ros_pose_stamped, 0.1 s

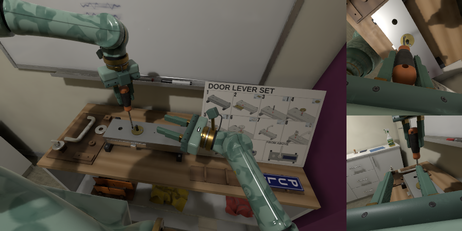R 435 -129 223, 25 97 -1, 97 -25 3, 44. L 518 24 242, -1 1 -100, 68 -73 -1, 32. Base. Camera 105 -202 584, 72 10 -69, 15 -99 1
right_pose: {position: {x: 0.4352, y: -0.1291, z: 0.2234}, orientation: {x: -0.553, y: -0.444, z: -0.564, w: 0.424}}
right_gripper: {position: 0.0435}
left_pose: {position: {x: 0.5176, y: 0.0242, z: 0.2420}, orientation: {x: -0.930, y: -0.368, z: 0.003, w: 0.004}}
left_gripper: {position: 0.0324}
base: {forward: 0.0000, left: 0.0000, turn_left: 0.000}

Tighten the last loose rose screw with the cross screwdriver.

right_pose: {position: {x: 0.4359, y: -0.1290, z: 0.2230}, orientation: {x: -0.554, y: -0.443, z: -0.564, w: 0.424}}
left_pose: {position: {x: 0.5181, y: 0.0241, z: 0.2374}, orientation: {x: -0.993, y: -0.119, z: 0.002, w: 0.000}}
left_gripper: {position: 0.0000}
